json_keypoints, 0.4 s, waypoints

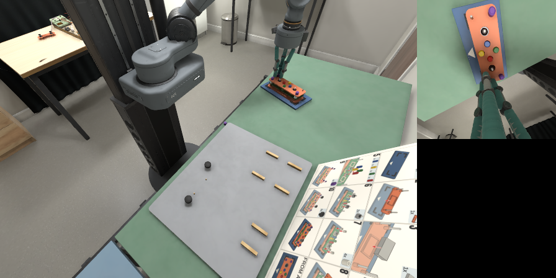R 367 436 65, 0 0 -100, 22 -98 0, 17. Base. Camera 605 -362 572, -41 47 -78, 79 61 -5
{"arm": {"points": [366.9, 435.4, 185.2, 363.3, 453.6, 65.2, 371.3, 417.6, 65.2]}, "base": [0.0, 0.0, 0.000]}

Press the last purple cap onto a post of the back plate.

{"arm": {"points": [366.1, 433.6, 196.5, 361.5, 456.9, 76.5, 371.7, 410.7, 76.5]}, "base": [0.0, 0.2, 0.000]}
